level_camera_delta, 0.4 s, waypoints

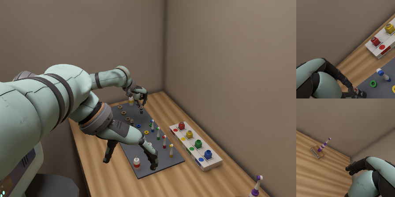R -45 381 350, 0 100 0, 99 0 -10, 81, tips 13 -10 103, 18 89 104, 3 90 105. L -43 640 942, -1 100 1, -83 0 -56, 4, tips 13 -26 104, 14 -47 105, 6 -37 55. Base. Camera 1586, -1 54 84, 100 2 0

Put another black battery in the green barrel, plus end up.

R500500500 L585492444499519500496t501489497i501509497m500499498 B500500500
